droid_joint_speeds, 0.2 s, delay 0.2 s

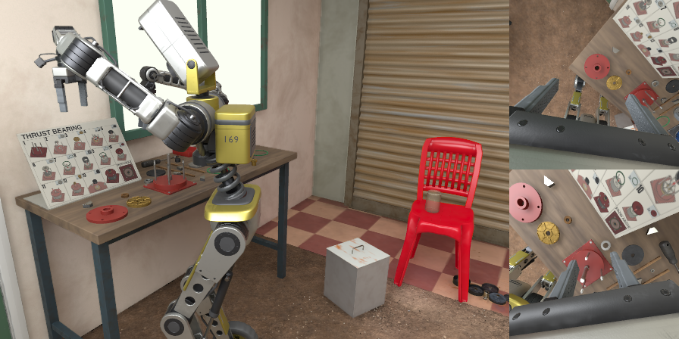R joints 109 77 -88 122 -77 93 10, 367 -293 260, 16 13 -98, 60 -80 -1, 53. L joints 132 15 -107 73 -50 98 -125, 445 58 394, 0 0 -100, 0 -100 0, 110. Torso joints 403. Base. Camera -274 1267 591, 11 -95 -31, -99 -11 0

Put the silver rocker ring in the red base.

[-0.36, 0.41, -0.16, -0.28, 0.56, -0.69, -1.80, 0.52, 0.00, 0.00, 0.00, 0.00, 0.00, 0.00, 0.00, 0.00, 0.000, 0.000, 0.000, 0.00]
